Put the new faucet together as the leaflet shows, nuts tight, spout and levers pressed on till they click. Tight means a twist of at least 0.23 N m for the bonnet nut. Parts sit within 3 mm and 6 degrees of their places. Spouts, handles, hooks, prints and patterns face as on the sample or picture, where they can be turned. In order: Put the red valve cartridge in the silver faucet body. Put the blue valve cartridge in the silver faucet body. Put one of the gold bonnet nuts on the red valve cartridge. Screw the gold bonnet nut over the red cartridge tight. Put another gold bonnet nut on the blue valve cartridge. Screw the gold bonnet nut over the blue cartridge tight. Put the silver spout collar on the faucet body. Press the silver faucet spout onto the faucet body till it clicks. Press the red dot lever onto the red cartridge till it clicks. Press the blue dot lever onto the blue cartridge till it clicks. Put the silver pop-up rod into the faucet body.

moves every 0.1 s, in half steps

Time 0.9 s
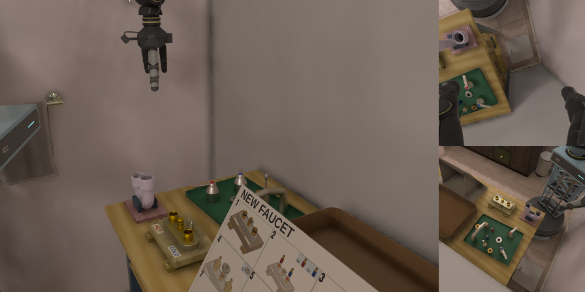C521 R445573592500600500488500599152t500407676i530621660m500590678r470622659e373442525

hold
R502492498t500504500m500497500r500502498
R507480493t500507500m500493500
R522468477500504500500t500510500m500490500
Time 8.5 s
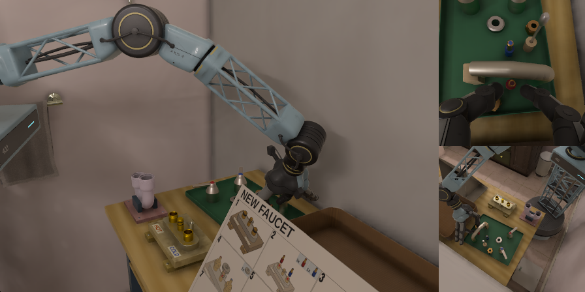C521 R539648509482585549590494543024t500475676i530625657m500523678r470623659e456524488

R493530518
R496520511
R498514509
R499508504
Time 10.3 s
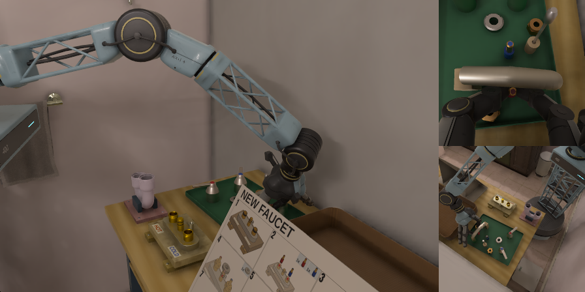C521 R538653512483585549590494543005t500485675i530618662m500514678r470617664e456526489

R504478487i500492506r500492506
R509458474i500492505r500492505
R514438465i500492505r500495503e494476489
R515414450i500492505r500496502e490466481
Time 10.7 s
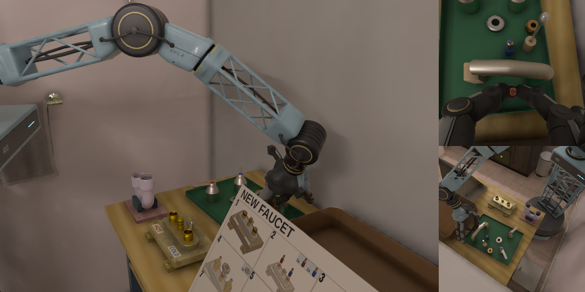C521 R540645507483585549590493543005t500485675i530608669m500514678r470607670e455522487

R507398442i500492505r500494503e484452479
R480394437i500492505
R446406443i500492504r500494503
R412440464r500494503
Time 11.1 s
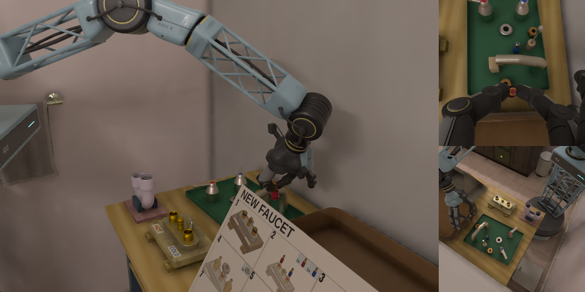C521 R536624495483585549590493542005t500485675i530599674m500514678r470601673e450507483

R393472482
R376492493i500497501r500495502
R367496495e445412502
R361500496e444418505
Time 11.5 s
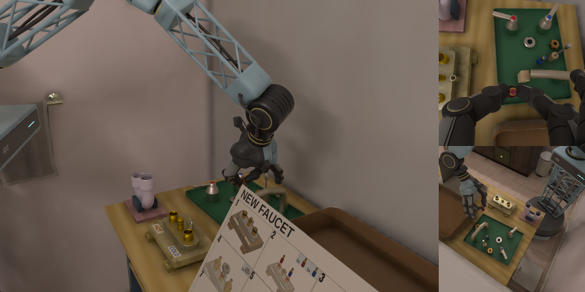C521 R512621492484585550590493542005t500485675i530595676m500514678r470595676e438486482

R361502496500498502500e445426500
R361502496e444434496
R363502496e446440494
R373512498e456454494
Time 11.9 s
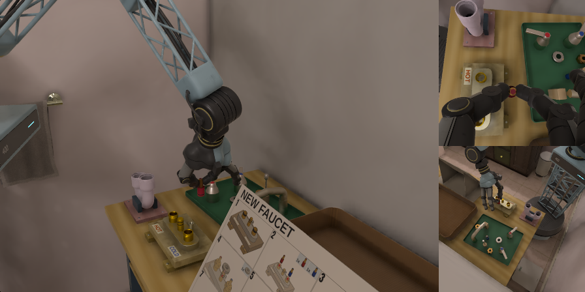C521 R483621491484585550590492542005t500485675i530594676m500514678r470595676e426472481

R392524499
R428536498
R465538499
R492528500
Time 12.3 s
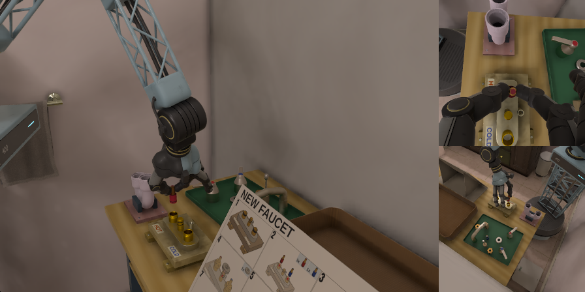C521 R467627491483585550590493543005t500485675i530594676m500514678r470595676e423469479

hold
hold
hold
R500500500
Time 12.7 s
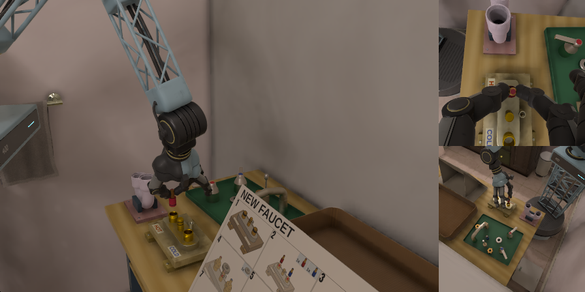C521 R467629491482585550590494543005t500485675i530594676m500514678r470595676e424470478

R498502500500500498500
R498506500
R498508500500500498500
R500512500500500498500
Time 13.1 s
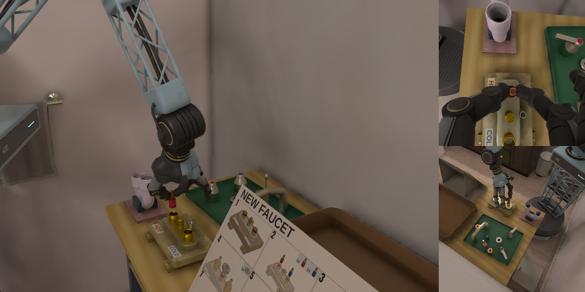C521 R467630491483585550590493543005t500485675i530594676m500514678r470595676e424470478

R500512500
R500510500
R500510500
R500512500
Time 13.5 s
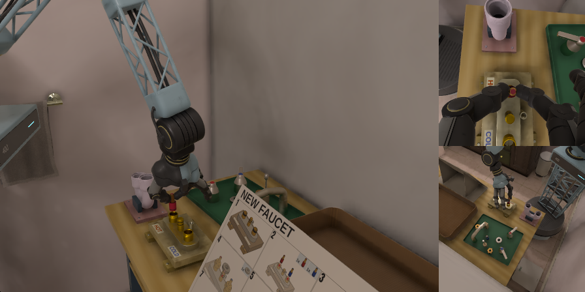C521 R467632491484585549590492543005t500485675i530594676m500514678r470595676e425472477

R500512500
R500512500
R500510500
R500510500
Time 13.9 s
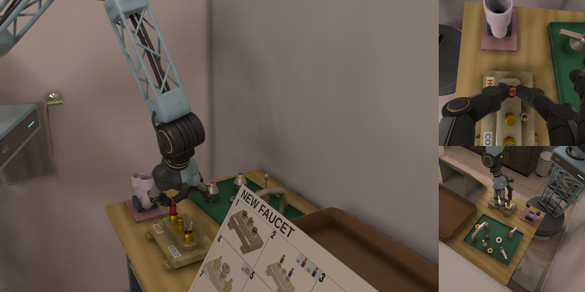C521 R467635491484585549590492543005t500485675i530594676m500514678r470595676e427473477

R500510500
R500512500
R500512500
R500512500
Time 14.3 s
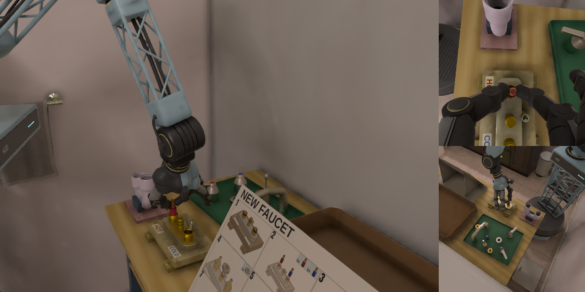C521 R467637491484585550590492543005t500485675i530594676m500514678r470595676e428475476

R500512500
R498514500
R498514500
R498514500
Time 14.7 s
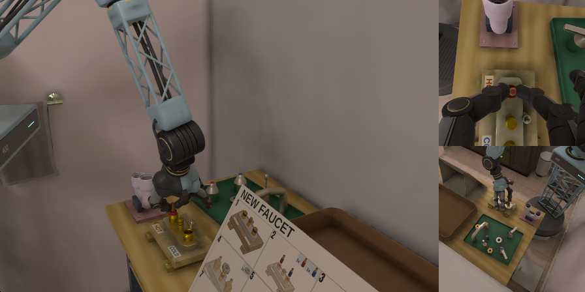C521 R467639491484585549590492543005t500485675i530594676m500514678r470595676e429476476

R500512502
R498512502
R498512502
R498514502
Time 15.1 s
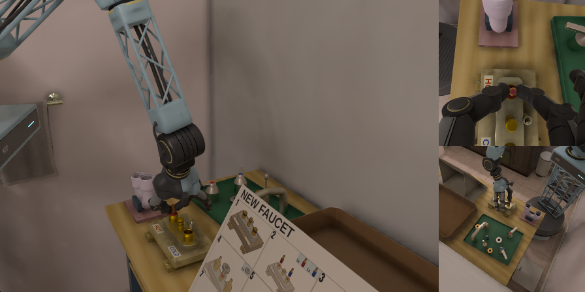C521 R467641491484585550590492543005t500485675i530594676m500514677r470595676e430478475

R499518504e511512502
R497520505e511514504
R497524505
R497528507
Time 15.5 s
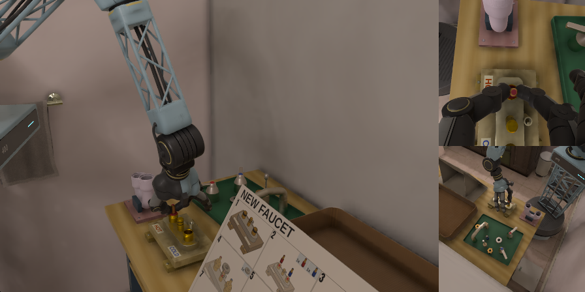C521 R467641491484585550590492543005t500487674i530594676m500514677r470595676e431478476

R497530507
R502502500500500500500
R502500500
hold
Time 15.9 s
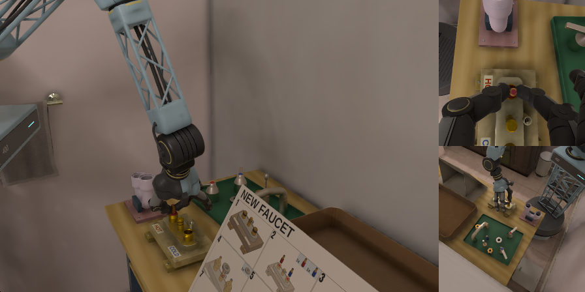C521 R467641491484585550590491543005t500486675i530594676m500514677r470595676e430478475

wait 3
R500504502t500515493m500475489
R498502502t500506498m500490497
Rt500499500m500500501
R500500502m500500499
Rt500499500m500500499
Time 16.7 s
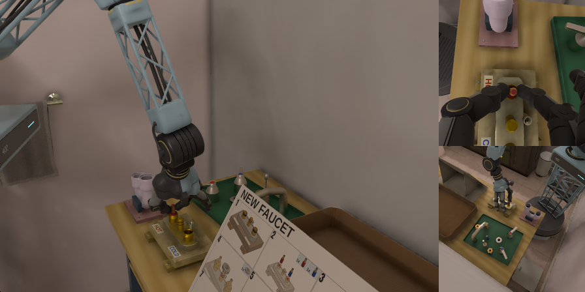C521 R467641491484585550590491543008t500484675i530594676m500516678r470595676e430477475

R498498502m500500499
R498492500t500498500m500502500
R500486500t500493500i500509496m500506500r500509496
R500478500t500491500i500517491m500507500r500517491
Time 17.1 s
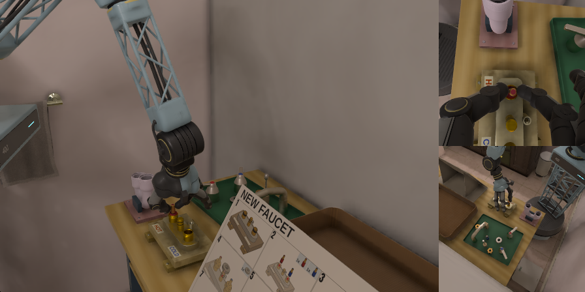C521 R467639491484585550590492543013t500482675i530596676m500518677r470596676e429476476

R500472500t500494500i500517491m500505500r500517490
R500468500i500516489m500502501r500516489
R500468500i500515489r500515489
R500468500i500512491
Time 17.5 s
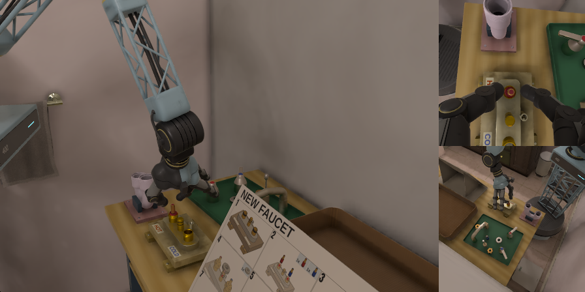C521 R467633491484585550590491543024t500476675i530617663m500523678r470617663e426472477

R500468500r500507494
R500468500i500502498
R500470500i500502498
R502470502
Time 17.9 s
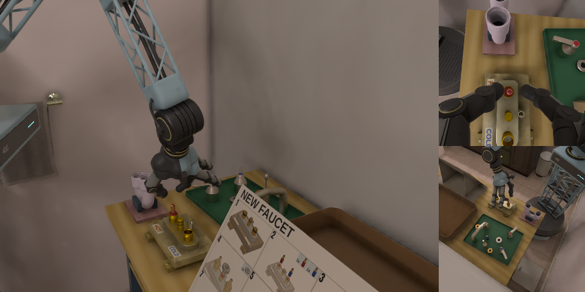C521 R467627491484585550590491543024t500476675i530622659m500523678r470624657e422468478

R509468506
R532466520496502499500e490486534
R558470538489504498500e498490551
R586478557483504497500e507500566
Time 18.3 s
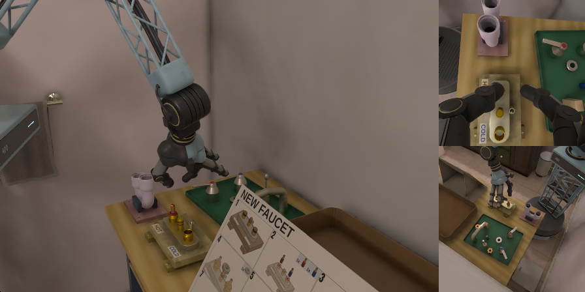C521 R473620495486587547590492542024t500476675i530622659m500523678r470624657e420465484

R602488566478506494500i500503497e514510573
R609494571476506492500e518518584
R610498573474508493500
R610500573472508493500
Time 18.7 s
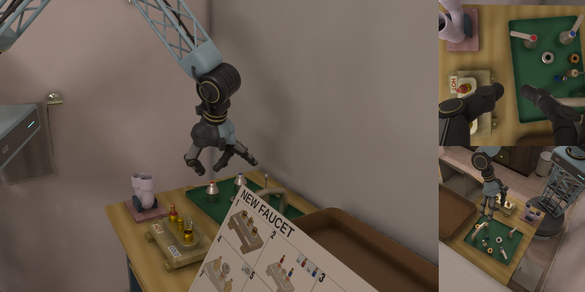C521 R492618507490593535592495540024t500476675i530622659m500523678r470624657e424469500

R612502572472508491500
R610512573472508491500
R603528568472508491500e535570605
R589562558474506493500
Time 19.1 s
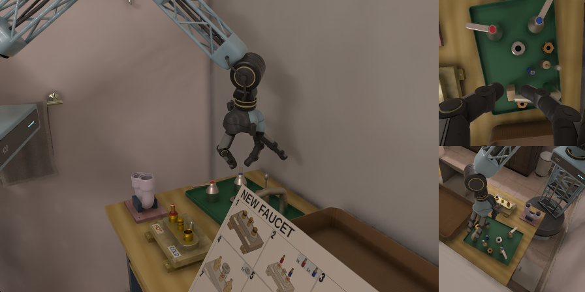C521 R518620522496599515594499534024t500476675i530622659m500523678r470624657e430480520

R570588546477506494500
R544602526480506494500
R521594512487504494500
R505572503
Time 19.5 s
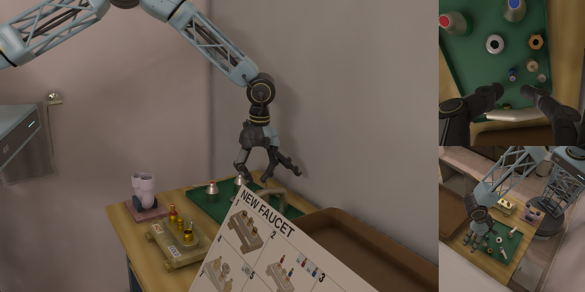C521 R528637529498600502595501531024t500476675i530622659m500523678r470624657e438498533

R502548498
R501524496500500498500
hold
R498500500
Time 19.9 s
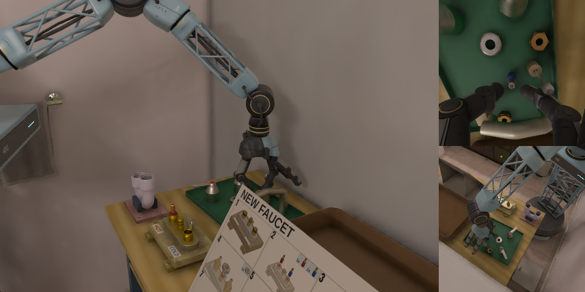C521 R528645529499600500595500531024t500476675i530622659m500523678r470624657e440502534

hold
hold
R500508500
R500516498
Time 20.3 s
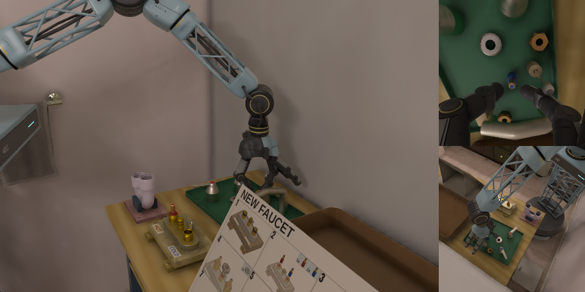C521 R528645529500600500595500531024t500476675i530622659m500523678r470624657e440502534

R502526498
R502528500
R500526500
R498520498
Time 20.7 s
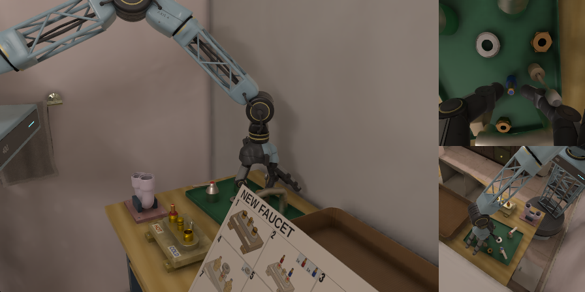C521 R528651529499600500595500531024t500476675i530622659m500523678r470624657e442505534

R498510498
hold
R500500500
hold
Rt500501501i500503497m500498500
Rt500504501m500495500
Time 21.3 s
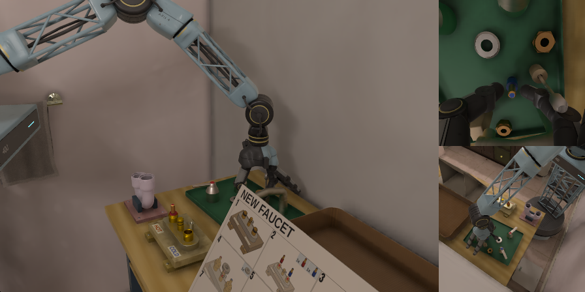C521 R528652529500600500595500531024t500476675i530622659m500523678r470624657e442506534

Rm500495500
Rt500505500i500503497m500495500
Rt500506500m500495500
Rt500506500m500495500
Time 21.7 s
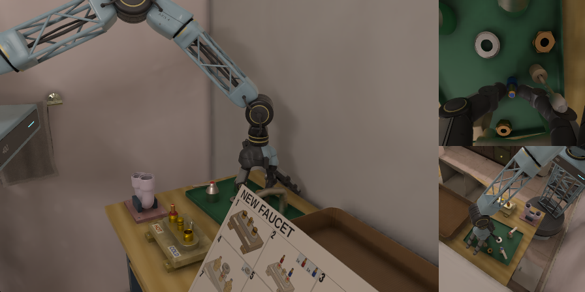C521 R528652529500600500595500531013t500481676i530621660m500517678r470624657e442506534

Rt500506500m500494500
Rt500501499m500498499
Rt500508496i500502498m500487494r500497503
Rt500515492i500498501m500475487r500494505
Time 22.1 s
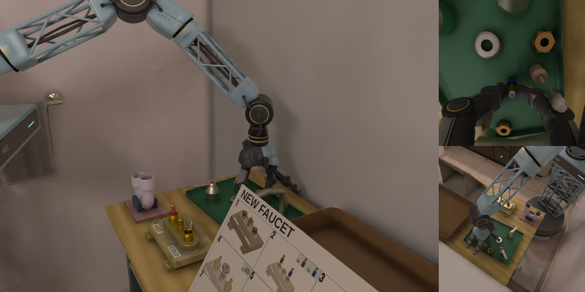C521 R528652529500600500595500531008t500483676i530621661m500515678r470624657e442506534

R500498500t500521490i500495504m500469483r500493506
R500488500t500519491i500493505m500470484r500492506
R500472500i500495504r500492506e490486510
R500450498i500497502r500492506e481470508
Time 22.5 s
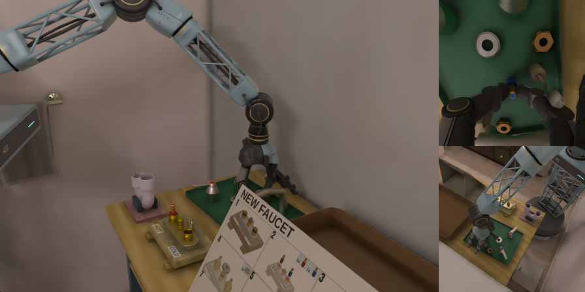C521 R528650529500600500595500531005t500485675i530609669m500514677r470615665e441504534

R495430495r500492505
R484408481500502500500i500499500r500492505
R470398463500504500500i500501499r500492505
R452412440r500492505
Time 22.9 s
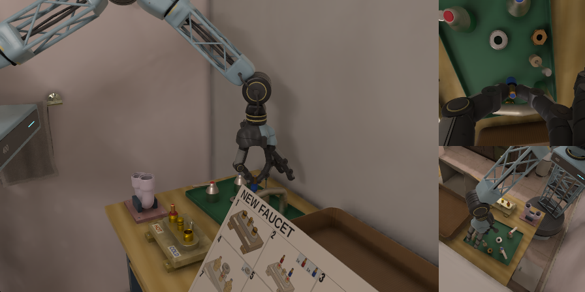C521 R525633525500600500596499530005t500485675i530604673m500514677r470606671e434491533

R436438423498504502500r500492504
R426466410498504502500
R421486405500504502500r500495502
R418498402500504502500r500496502e473454456
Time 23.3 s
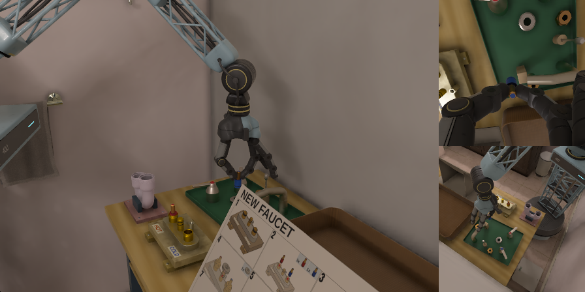C521 R511624508500600500596500527005t500485675i530603673m500514677r470597675e426477524

R420500401500504502500
R420500403498504500500
R420500403498504500500
R418504402
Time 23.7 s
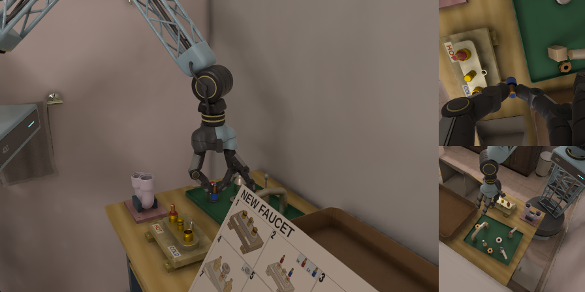C521 R494624488501600500597499524005t500485675i530603673m500514677r470595676e421468513

R423510407500504502500
R434522421
R449534438
R471536465
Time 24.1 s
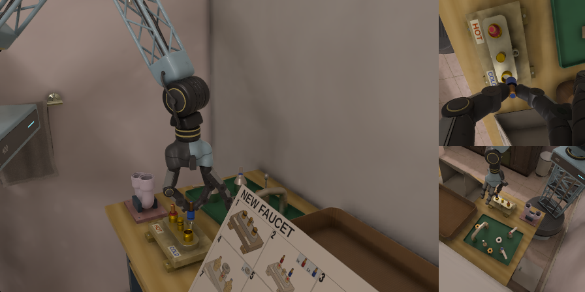C521 R480628471500600501597500523005t500485675i530603673m500514677r470594677e420465502

R489532488
R500518500
hold
R500500500
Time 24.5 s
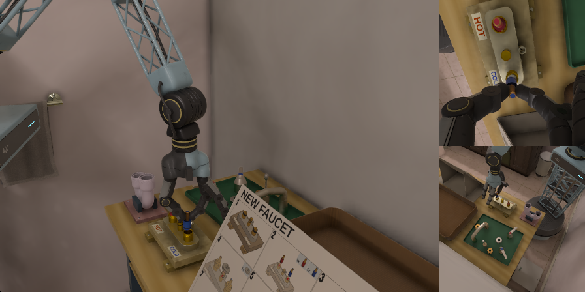C521 R479633470500600500597500523005t500485675i530603673m500514677r470594677e422467500

hold
hold
R500500500499500496500
R500502498501500494500
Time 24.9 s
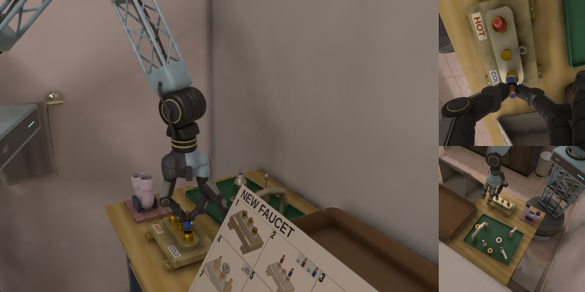C521 R479633470501600500597499523005t500485675i530603673m500514677r470594677e422467500

R498504498502500491500
R498506498502500491500
R498508500
R500510502
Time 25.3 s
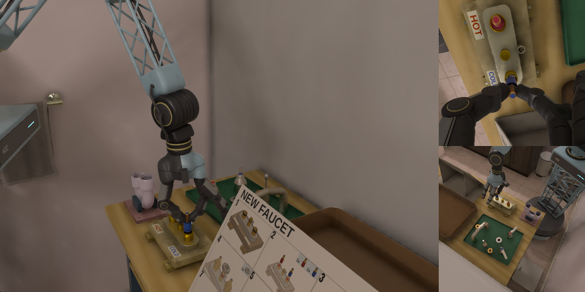C521 R479634469506600501597494523005t500485675i530603673m500514677r470594677e421466496

R500512500
R500510498
R500510498
R500510500
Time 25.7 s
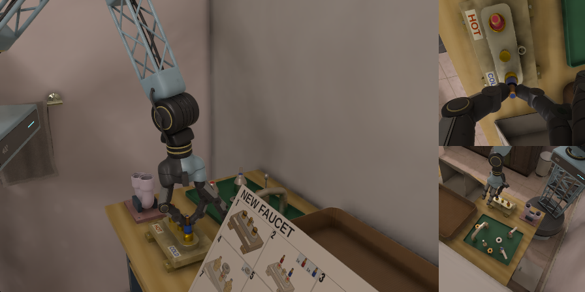C521 R479636469506600501597494523005t500485675i530603673m500514677r470594677e422467495

R500512500
R500512502
R500512502e511508504
R500512500e509508504
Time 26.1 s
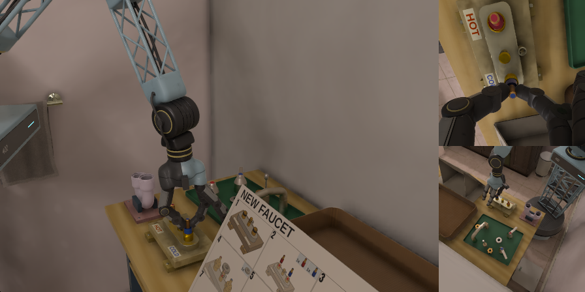C521 R479638470506600501597494523005t500485675i530603673m500514677r470594677e424469495

R500512500
R500514500
R500514500
R500512500
